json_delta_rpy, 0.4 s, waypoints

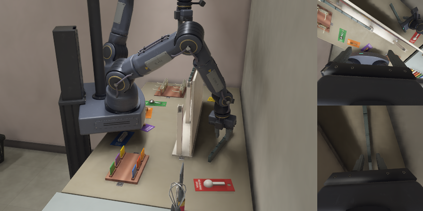R 495 -279 60, 18 19 -97, 72 -69 -1, 36. L 377 -12 472, 0 0 -100, 0 -100 0, 110. Base. Camera -27 -1351 717, 19 90 -40, 98 -21 0

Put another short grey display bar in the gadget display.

{"right": {"position": {"x": 2.2, "y": 8.3, "z": -24.5}, "rotation": {"roll": -0.4, "pitch": 0.2, "yaw": 0.3}}, "left": {"position": {"x": -0.1, "y": 0.0, "z": 0.0}, "rotation": {"roll": -0.1, "pitch": -0.1, "yaw": 0.0}}, "base": {"forward": 0.1, "left": 0.0, "turn_left": 0.0}}
